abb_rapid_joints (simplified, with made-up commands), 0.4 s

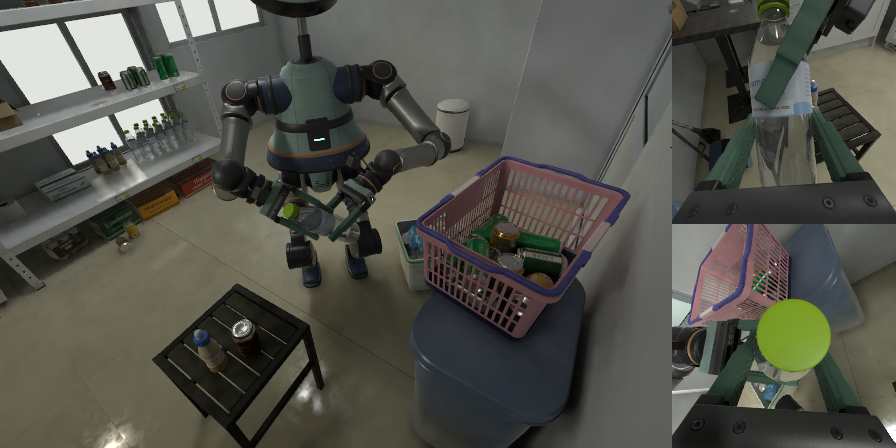R joints 50 14 -19 83 -109 88 19, 559 -45 842, 21 79 -58, 35 -62 -71, 59. L joints 52 28 -54 96 -111 42 -12, 548 -37 812, 44 -80 -42, -88 -48 0, 61. Torso joints 166. Camera 1131 -57 1297, -77 6 -63, 15 98 -9
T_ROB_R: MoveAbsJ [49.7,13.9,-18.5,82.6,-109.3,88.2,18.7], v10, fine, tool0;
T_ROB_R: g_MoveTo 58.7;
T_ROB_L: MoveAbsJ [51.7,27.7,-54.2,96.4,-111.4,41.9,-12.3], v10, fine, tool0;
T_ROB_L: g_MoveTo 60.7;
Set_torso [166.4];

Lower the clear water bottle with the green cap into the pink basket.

T_ROB_R: g_MoveTo 79.7;
T_ROB_L: MoveAbsJ [51.6,27.8,-54.2,96.5,-111.5,41.8,-12.2], v10, fine, tool0;
T_ROB_L: g_MoveTo 49.7;
